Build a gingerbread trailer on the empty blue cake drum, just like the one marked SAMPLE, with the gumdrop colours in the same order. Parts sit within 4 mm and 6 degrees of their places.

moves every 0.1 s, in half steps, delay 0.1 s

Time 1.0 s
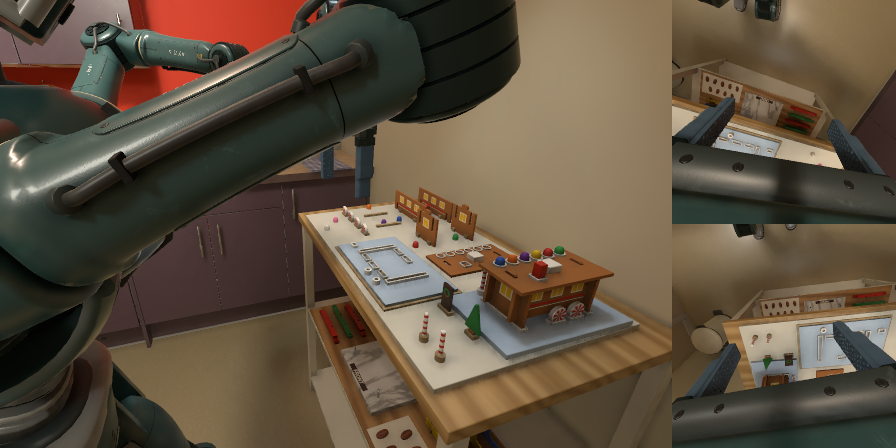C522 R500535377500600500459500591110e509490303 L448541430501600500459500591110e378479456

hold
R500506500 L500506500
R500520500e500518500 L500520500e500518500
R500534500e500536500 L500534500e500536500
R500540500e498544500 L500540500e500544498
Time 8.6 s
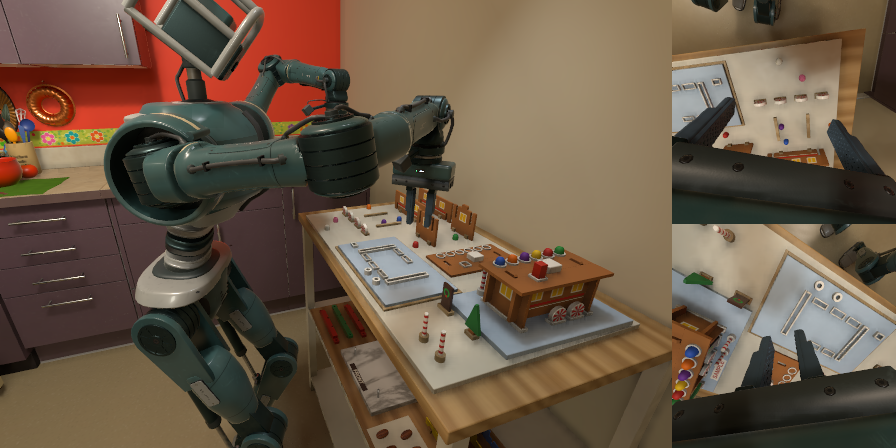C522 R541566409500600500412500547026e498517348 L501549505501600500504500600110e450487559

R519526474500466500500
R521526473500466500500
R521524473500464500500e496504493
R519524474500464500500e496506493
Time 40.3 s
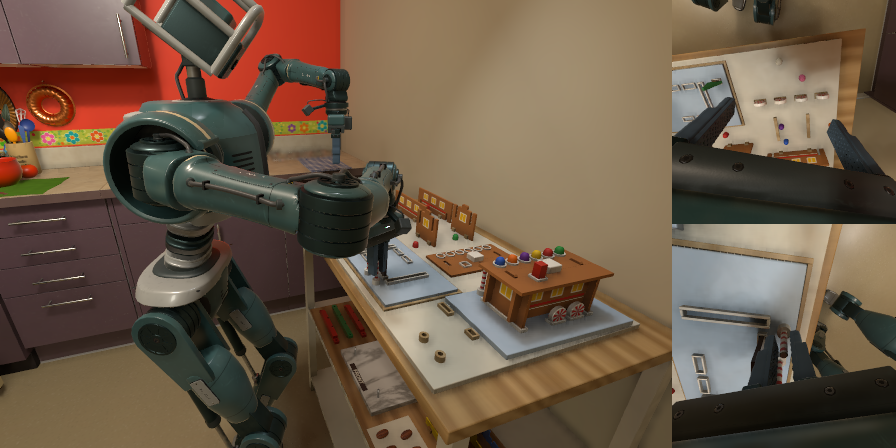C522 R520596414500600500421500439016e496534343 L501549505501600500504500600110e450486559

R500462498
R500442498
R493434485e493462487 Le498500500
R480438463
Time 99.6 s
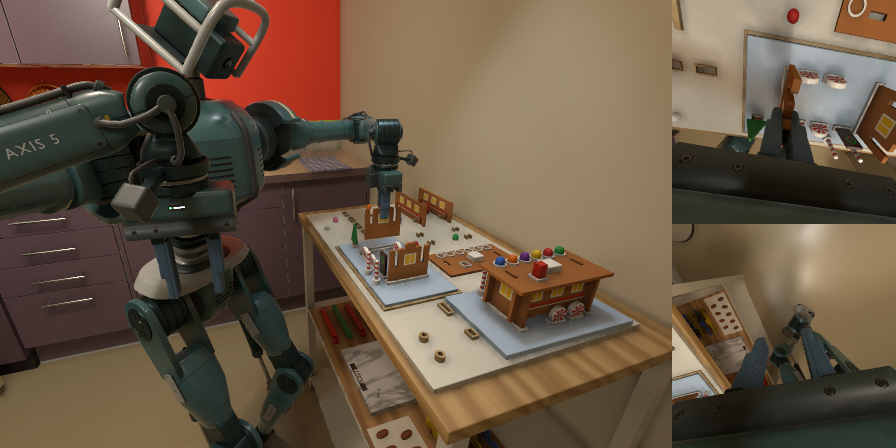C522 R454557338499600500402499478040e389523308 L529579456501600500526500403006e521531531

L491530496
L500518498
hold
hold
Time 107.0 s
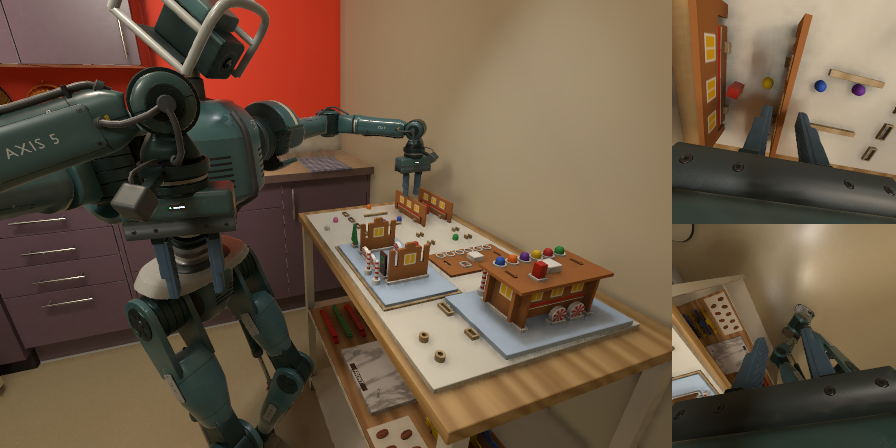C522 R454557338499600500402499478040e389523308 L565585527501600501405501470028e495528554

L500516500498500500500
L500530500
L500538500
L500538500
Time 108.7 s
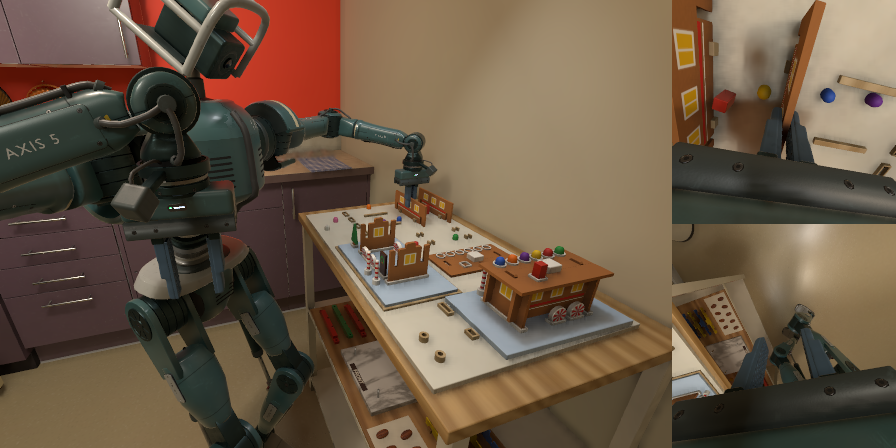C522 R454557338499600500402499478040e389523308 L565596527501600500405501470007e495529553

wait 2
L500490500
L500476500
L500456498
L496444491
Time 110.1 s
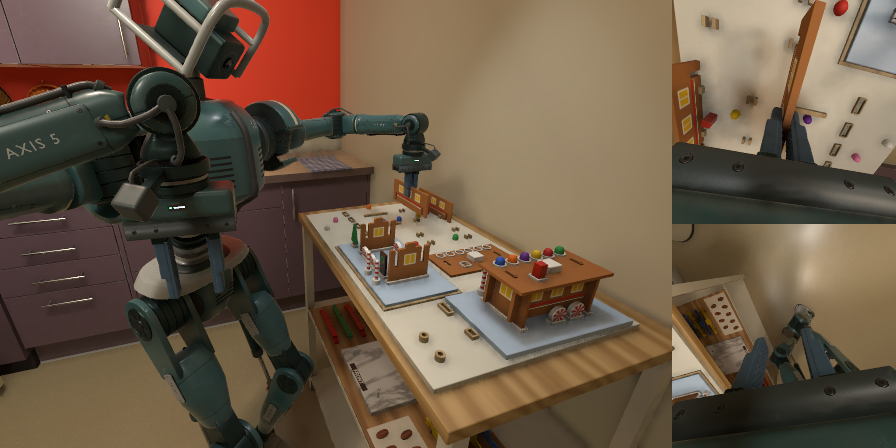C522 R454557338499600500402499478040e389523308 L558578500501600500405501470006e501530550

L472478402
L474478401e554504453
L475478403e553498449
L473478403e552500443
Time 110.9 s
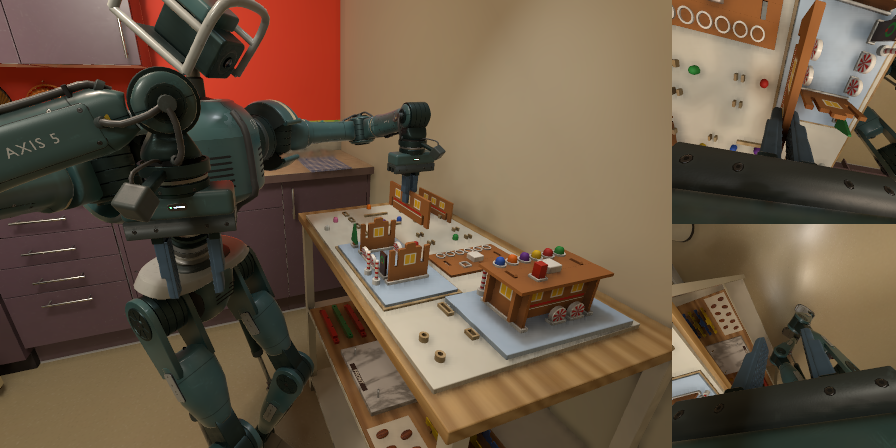C522 R454557338499600500402499478040e389523308 L547569459501600500405501470006e522532528

L477494417
L482506432
L488516460
L495520485498500500500
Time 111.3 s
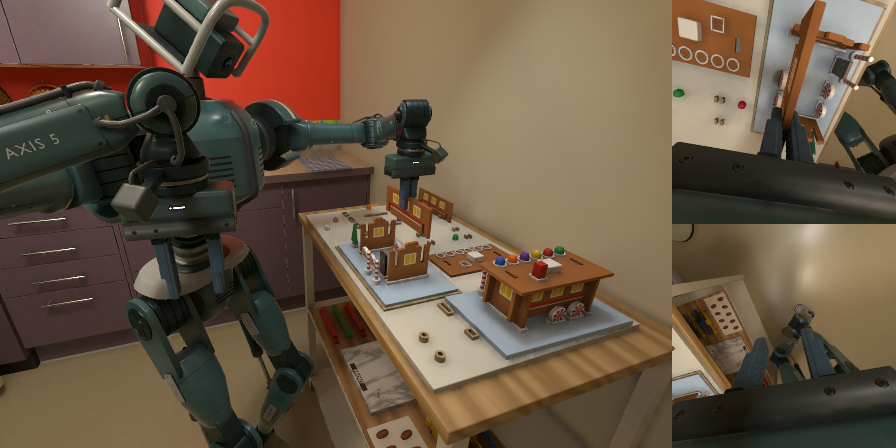C522 R454557338499600500402499478040e389523308 L542567441501600500405501469006e530532513

L500514498
hold
hold
hold
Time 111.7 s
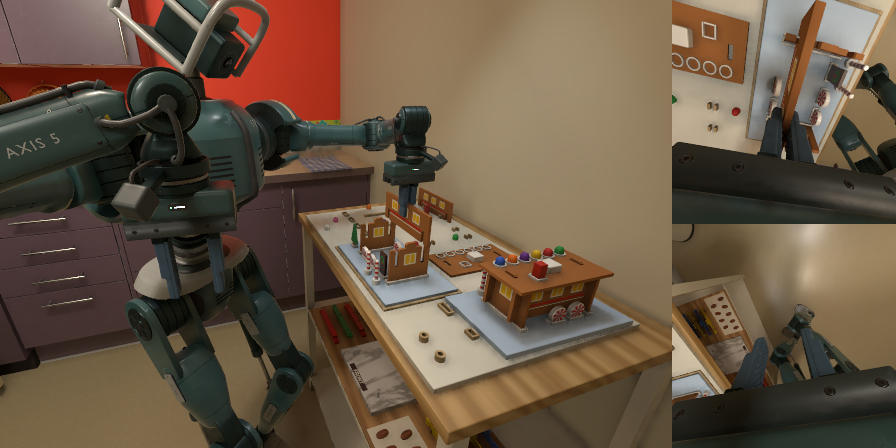C522 R454557338499600500402499478040e389523308 L541570439501600499405501469006e531534511

L500502500
L500504500
L500506500
L500508500
L500510500500502500500
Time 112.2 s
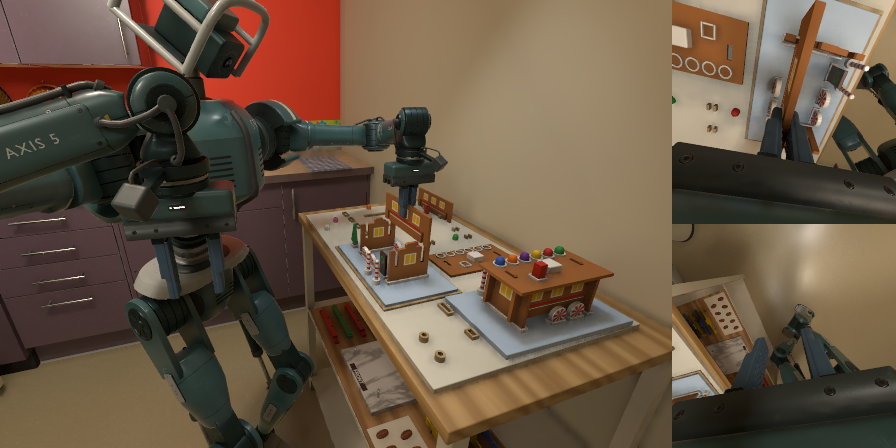C522 R454557338499600500402499478040e389523308 L541571439501600499405501469006e531534512

L500510500
L500510500
L500512500
L500512500
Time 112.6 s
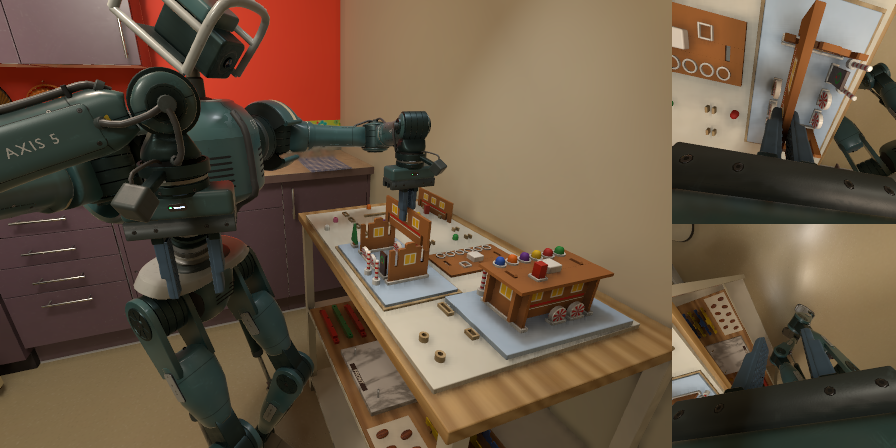C522 R454557338499600500402499478040e389523308 L541573439501600499405501469006e530535512

L500512500
L500510500
L500510500
L500510500
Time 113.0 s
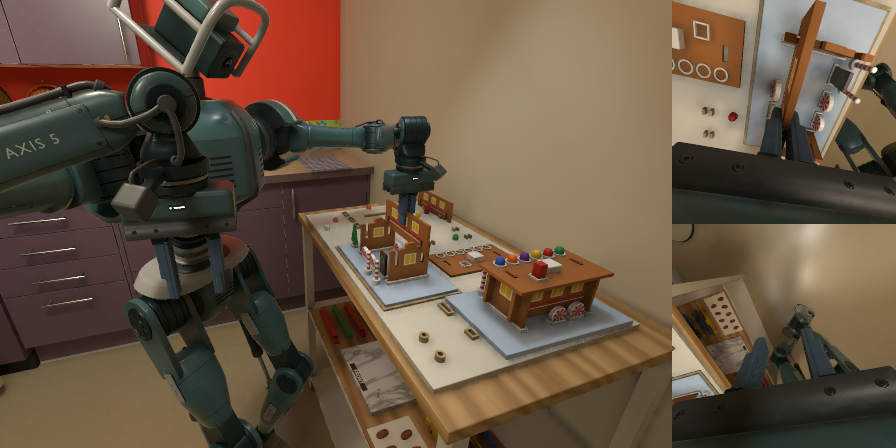C522 R454557338499600500402499478040e389523308 L541576439501600499405500470006e530536512

L500510500
L500510500
L500510500
L500512500
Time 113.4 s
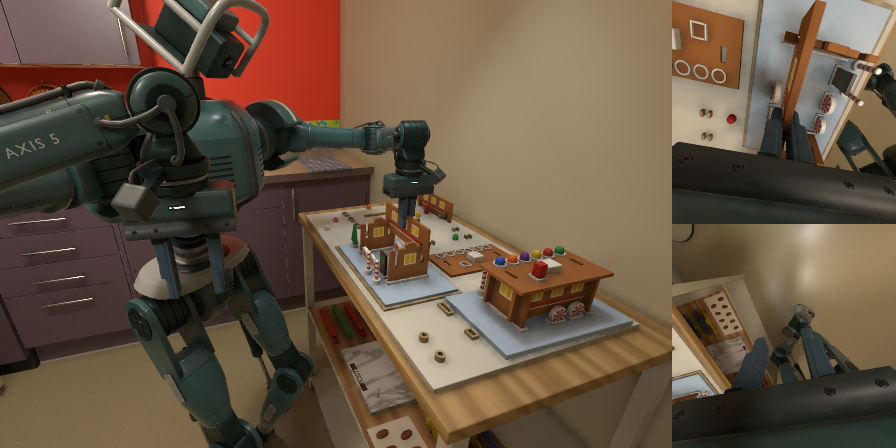C522 R454557338499600500402499478040e389523308 L542578439501600499405501470006e530537512

L500512500
L500510500
L500510500
L500510500
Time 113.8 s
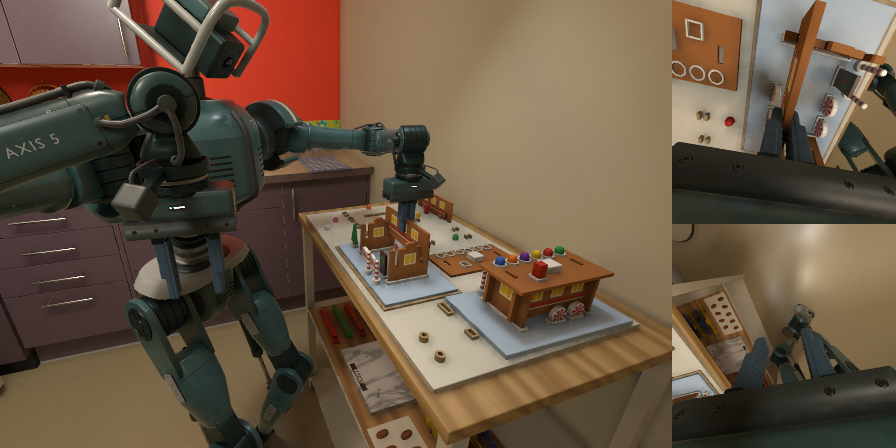C522 R454557338499600500402499478040e389523308 L542580439501600499405501470006e530538513

L500510502
L500510502
L498512500
L498512498
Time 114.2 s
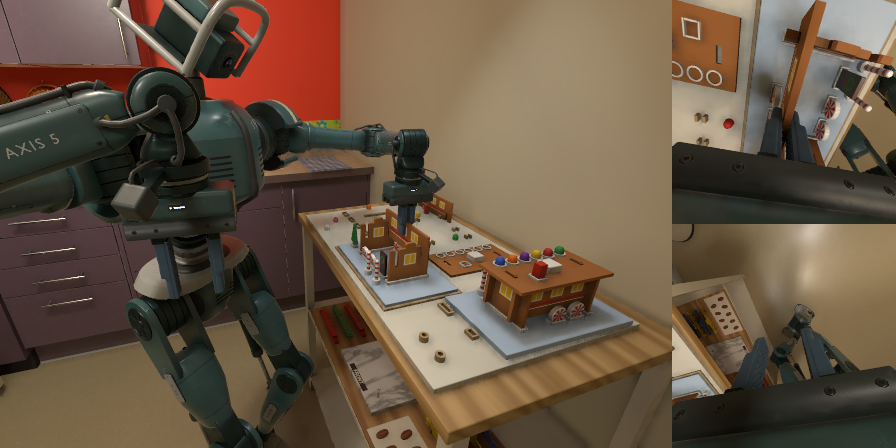C522 R454557338499600500402499478040e389523308 L542583439501600499405501470006e530539513

L500510500
L502510500
L500510500
L500510500
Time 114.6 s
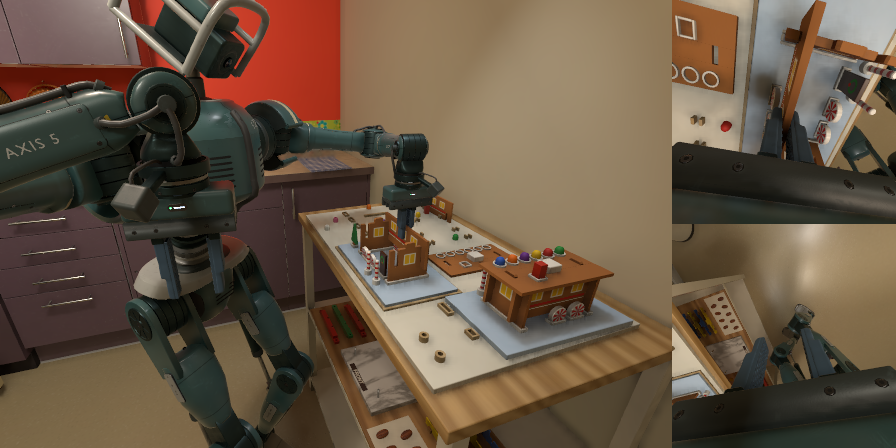C522 R454557338499600500402499478040e389523308 L542585439501600499405501470006e529540513

L500510500
L500512500
L500512500
L500510500
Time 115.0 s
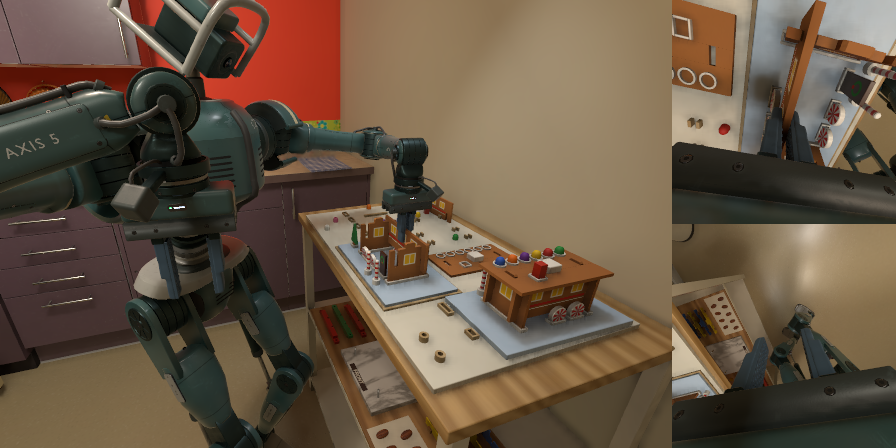C522 R454557338499600500402499478040e389523308 L542588439501600499405501470006e529541513

L500510500
L500508500
hold
L500500500
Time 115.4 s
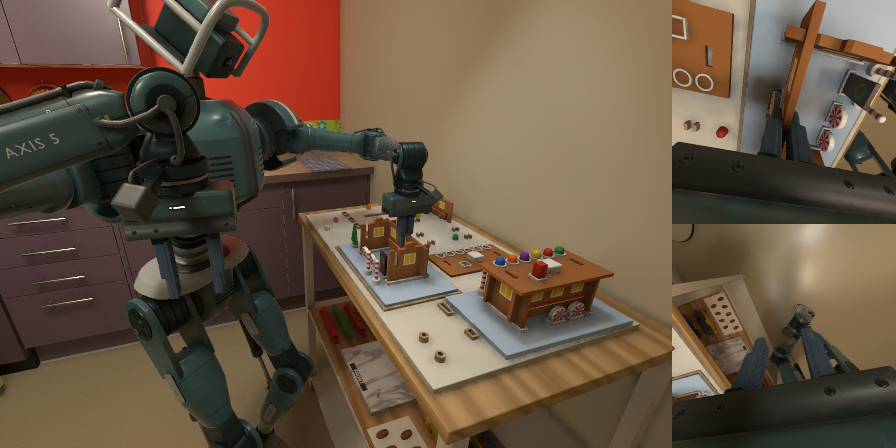C522 R454557338500600500402499478040e389523308 L542589439501600499405501470006e529541513

hold
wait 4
L500500500500500500508
hold
hold
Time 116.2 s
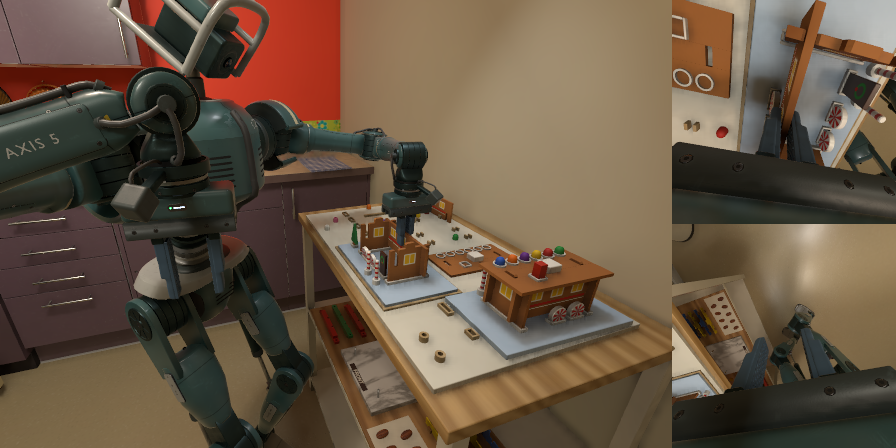C522 R454557338499600500402499478040e389523308 L542589439501600499405501470013e529541513

hold
L500496500
L500484500
L500466500
L500444500
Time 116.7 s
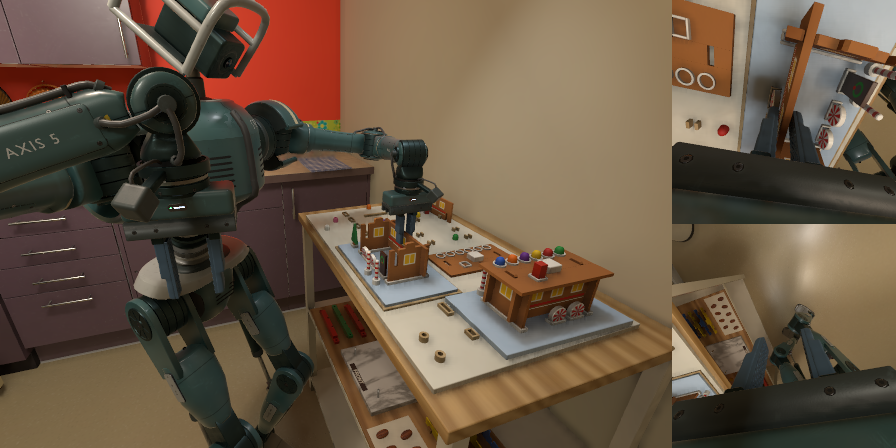C522 R454557338499600500402499478040e389523308 L542587439501600499405501470014e529541513

L504438509
L514452530
L527472554500500500514
L540486578
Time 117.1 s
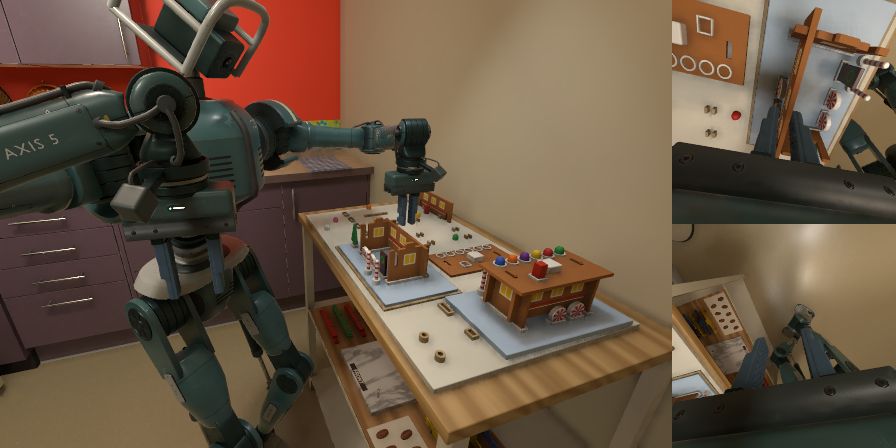C522 R454557338499600500402499478040e389523308 L543576443501600499405501470016e529537515

L547496593
L548502597
L548504597
L550504596
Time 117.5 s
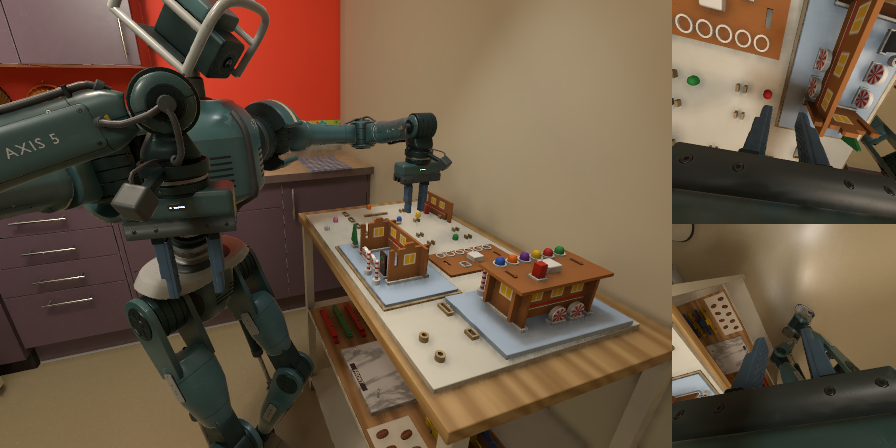C522 R454557338500600500402499478040e389523308 L553575462501600499405501470028e522535528

L550506596
L550506596
L548504597
L548504597
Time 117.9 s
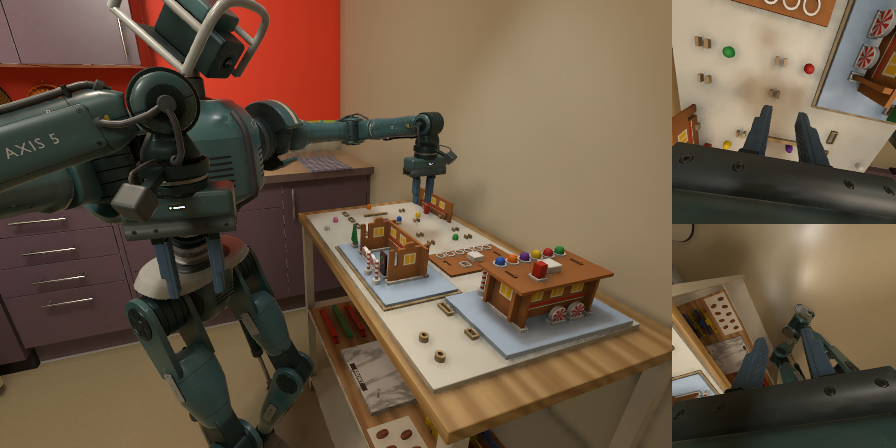C522 R454557338500600500402499478040e389523308 L563577483501600499405500470028e515533538

L550506596
L550506596
L550504596
L548504599
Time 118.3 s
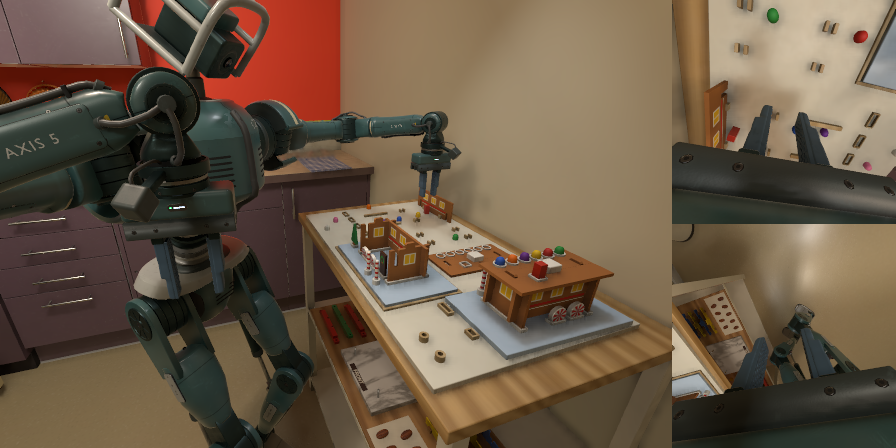C522 R454557338500600500402499478040e389523308 L573578503501600499405500470028e510532543

L548506597
L550508596
L549512590
L543518581e519496484
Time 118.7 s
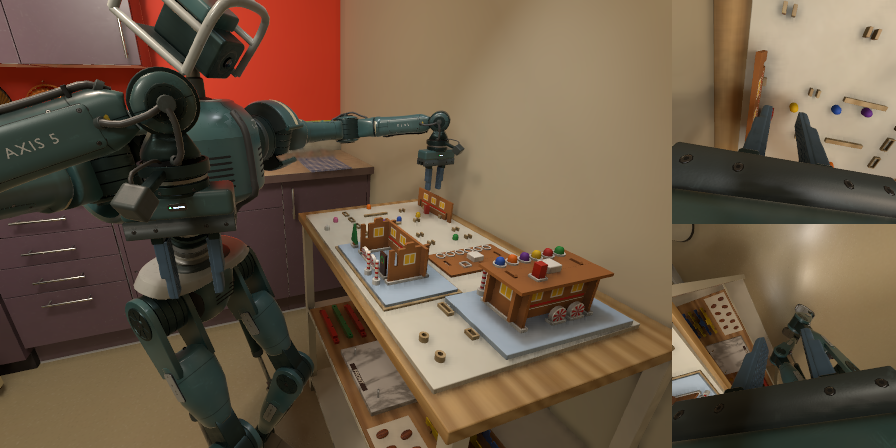C522 R454557338500600500402499478040e389523308 L583579524500600499405500470028e510532543

L533524563e519500482
L519528535e510504490
L508528511502500500500
hold
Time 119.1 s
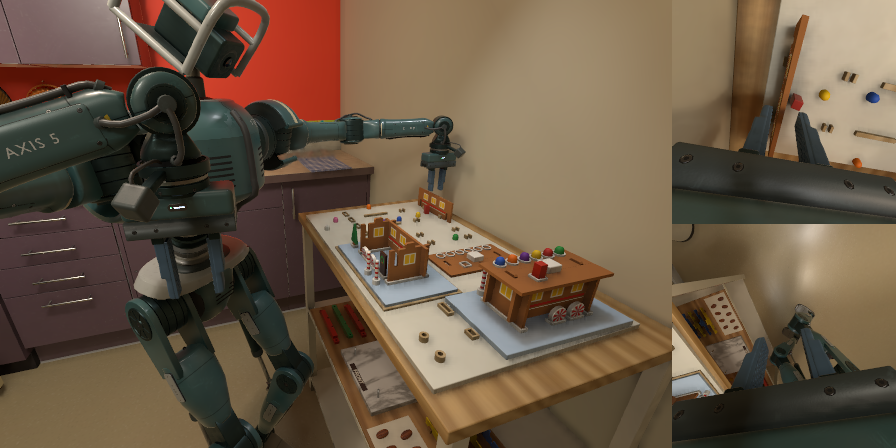C522 R454557338499600500402499478040e389523308 L589584535500600499405500470028e513533539

hold
hold
hold
L500516500
L500530500
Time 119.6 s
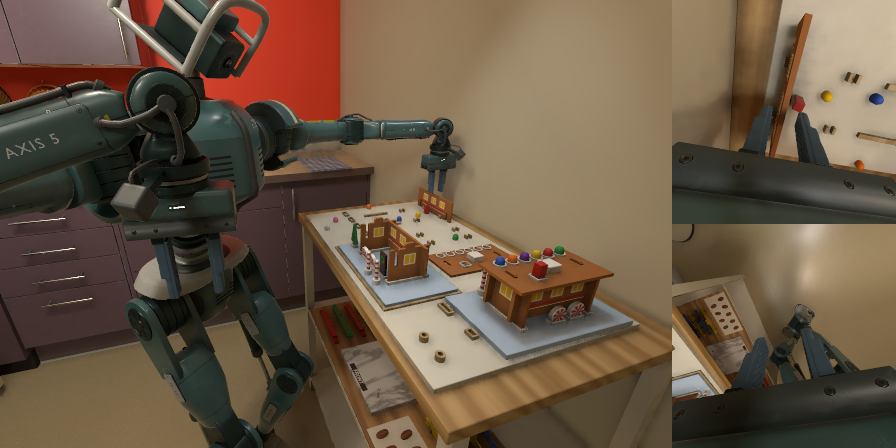C522 R454557338499600500402499478040e389523308 L589585535500600500405500470028e514533539

L500538500
L500538498
L500534498
L500524500500500500478
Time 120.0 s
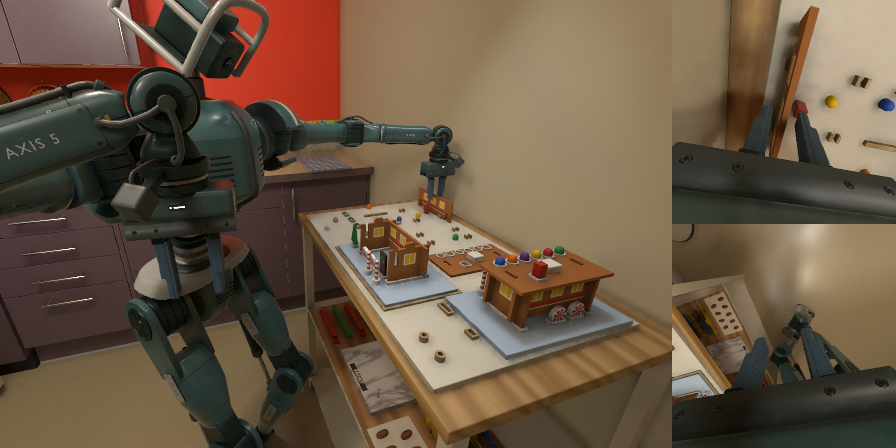C522 R454557338499600500402499478040e389523308 L589592535500600500405500469028e514535539

L500514500
L500506498
L500502498
hold
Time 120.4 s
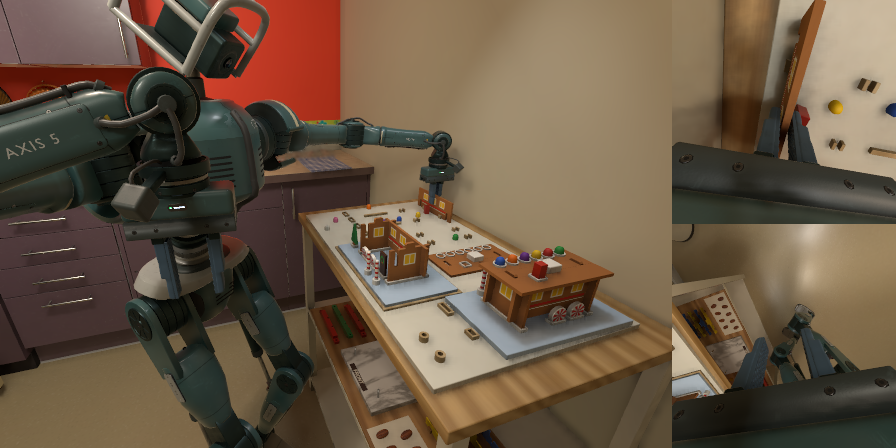C522 R454557338499600500402499478040e389523308 L589596534500600500405500469007e514536539

hold
L500502500500500500497
hold
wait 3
L500488500
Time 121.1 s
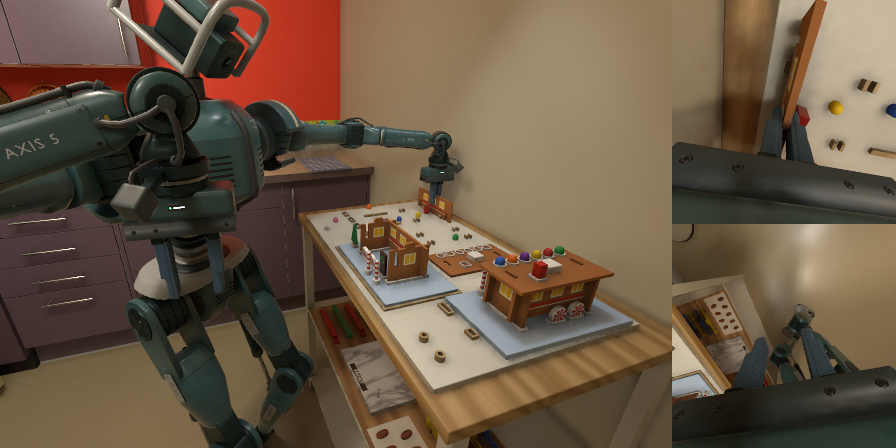C522 R454557338500600500402499478040e389523308 L589596534501600500405501469006e514536539

L500472498
L497446495
L489430486
L475430464
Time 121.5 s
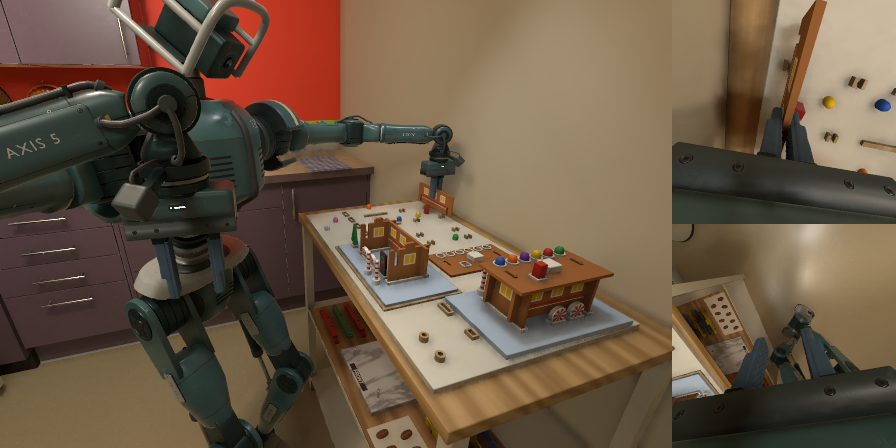C522 R454557338499600500402499478040e389523308 L588588534501600500405500469006e513534539

L461440438
L450456422
L446468415
L444478411
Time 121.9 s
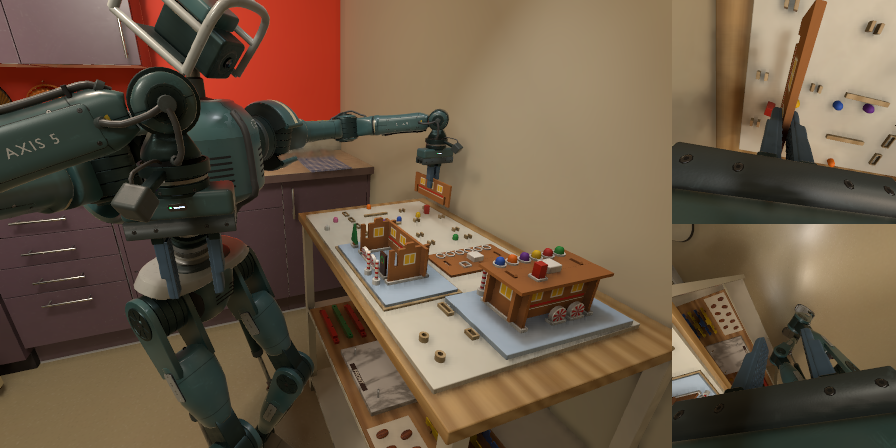C522 R454557338499600500402499478040e389523308 L580577520501600500405501469006e509531543

L441484410
L441488410
L443486409
L443486409
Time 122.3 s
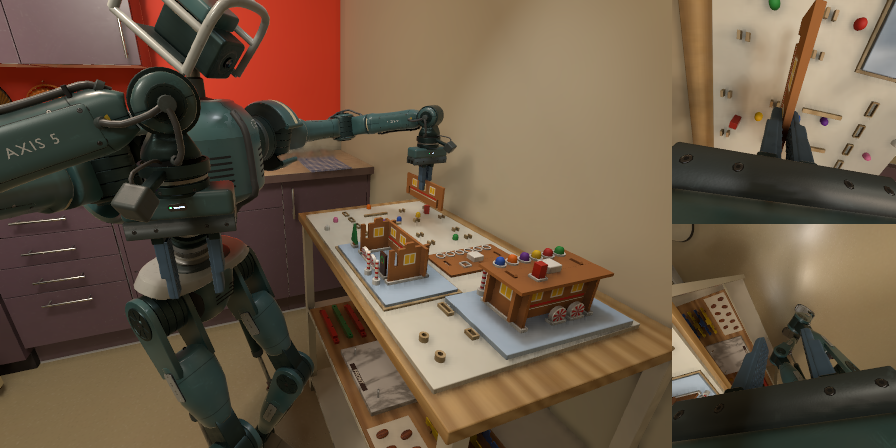C522 R454557338499600500402499478040e389523308 L568573502501600500405501469006e507531545

L443486407
L441486410
L441484410e529496474
L443484409
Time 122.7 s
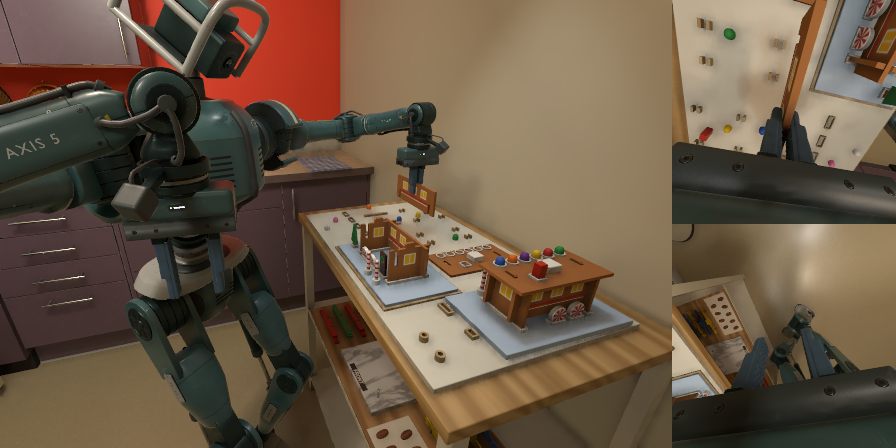C522 R454557338499600500402499478040e389523308 L556570483501600500405501469006e511532542

L443484409
L444486411
L444486411
L444486411
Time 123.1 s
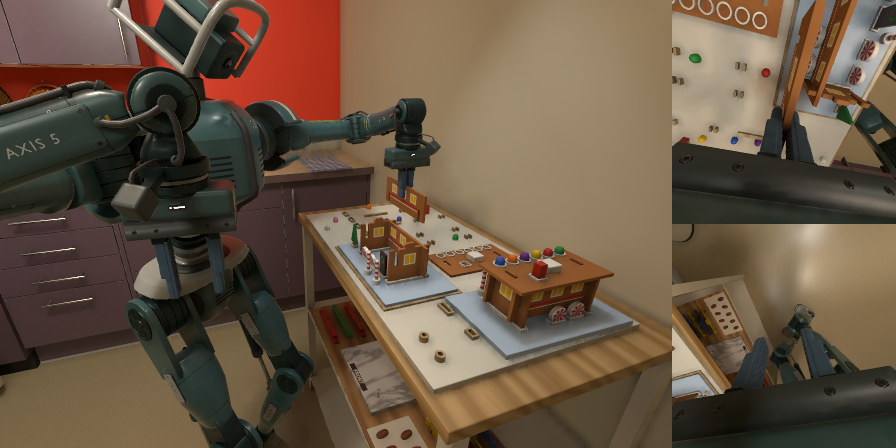C522 R454557338499600500402499478040e389523308 L544567464501600500405501469006e518531534

L441486410
Re500500500 L443490409e540488425
L444496413e536480426
L450508424e529484429
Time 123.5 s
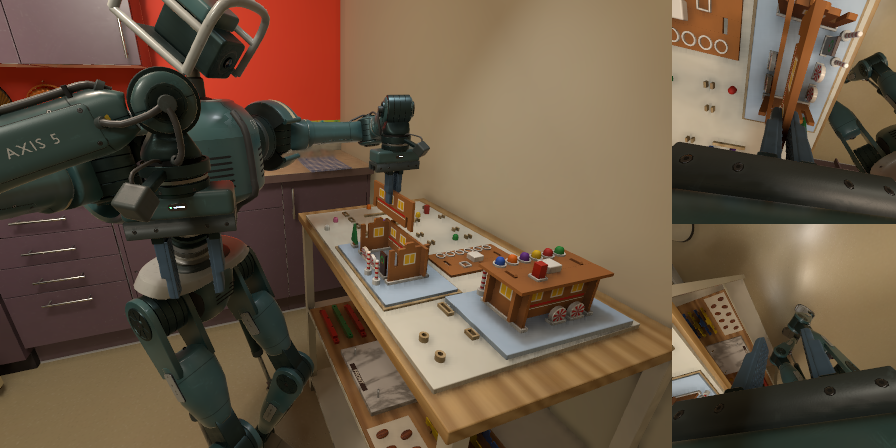C522 R454557338499600500402499478040e389523308 L533565445501600500405501469006e528531519

L459520439
L478526463
L491528485
L500518498
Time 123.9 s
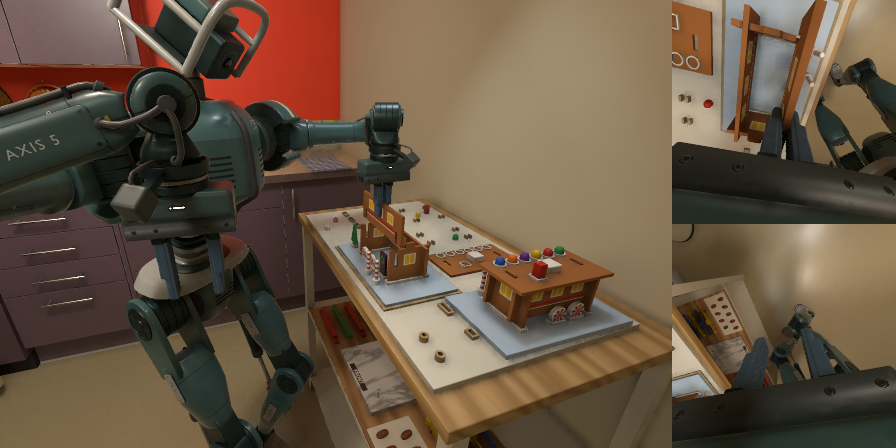C522 R454557338499600500402499478040e389524308 L526569434501600500405501469006e532530507

hold
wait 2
L500500500
L500504500
L500506500
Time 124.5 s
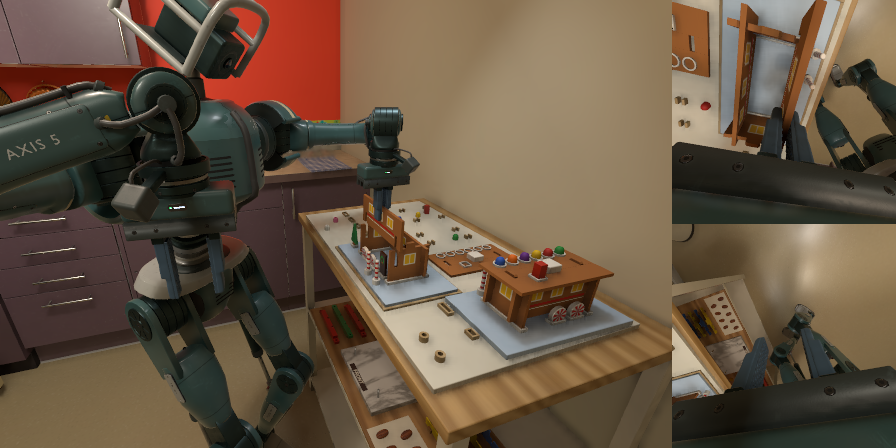C522 R454557338499600500402499478040e389524308 L526571434501600500405500469006e532531507

L500510500
L500510500
L500510502
L500510502
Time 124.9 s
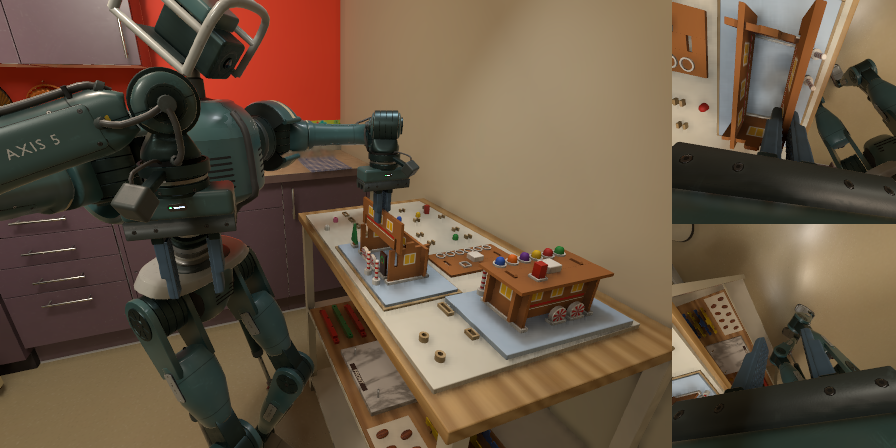C522 R454557338499600500402499478040e389524308 L526572434501600500405500469006e532532507

L500512500
L500512500
L500510500
L500510500
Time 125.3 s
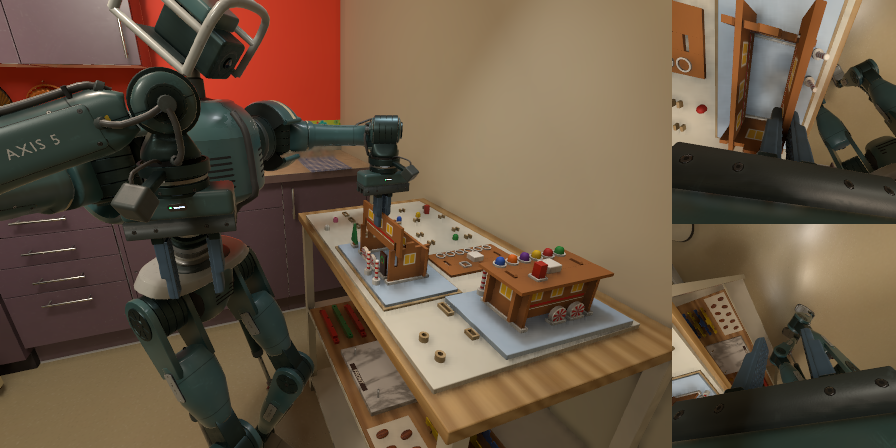C522 R454557338499600500402499478040e389524308 L526575434501600500405500469006e532533508

L500510500
L500510500
L500510500
L500512500
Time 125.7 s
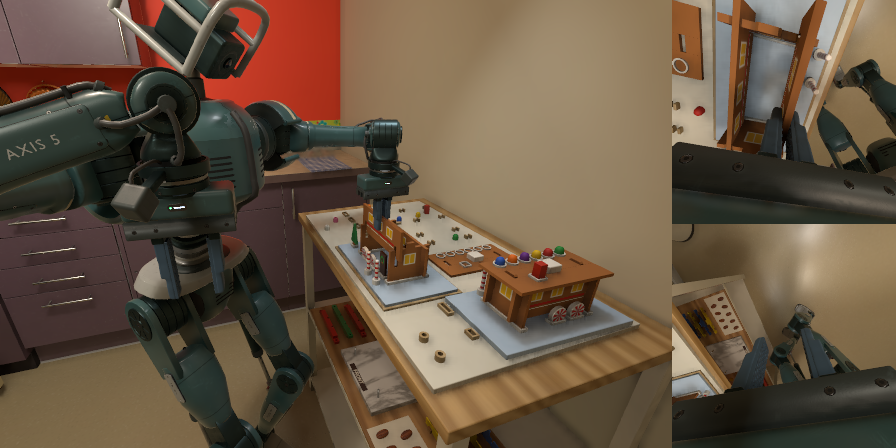C522 R454557338499600500402499478040e389524308 L526577434501600500405501469006e532534508

L500512500
L500510500
L500510500
L500510500
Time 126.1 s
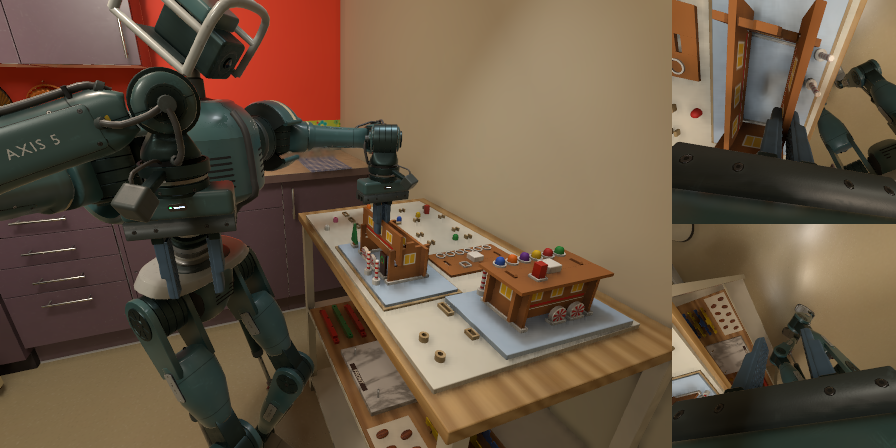C522 R454557338499600500402499478040e389524308 L526579434501600500405501469006e532535508

L500510500
L500510500
L500512500
L500512500
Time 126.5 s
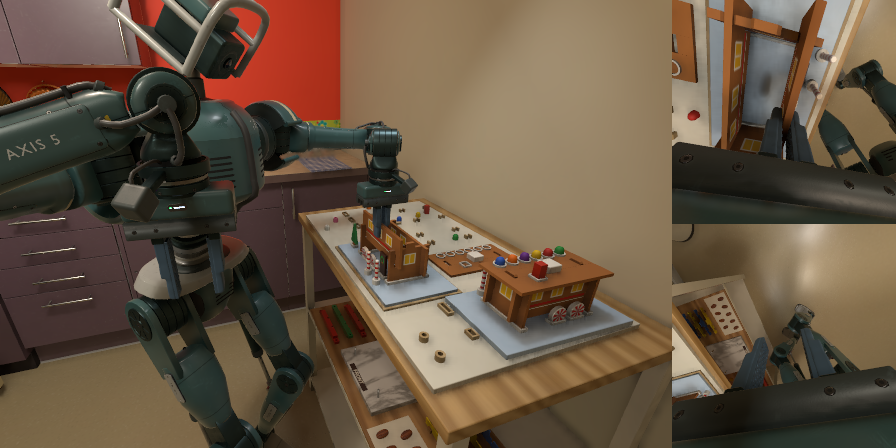C522 R454557338499600500402499478040e389524308 L526582434501600500405500469006e531536508

L500510500
L500510500
L500510500
L500510500
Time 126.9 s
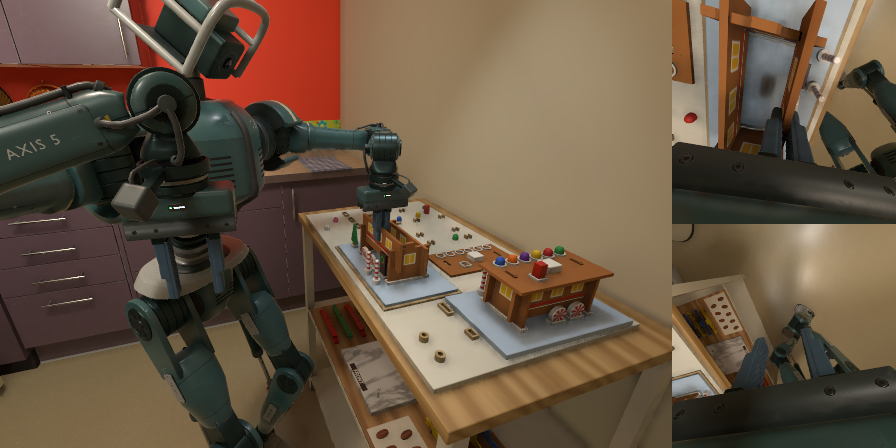C522 R454557338499600500402499478040e389524308 L526584434501600500405501469006e531537509

L500510500
L500512500
L500512500
L500510500
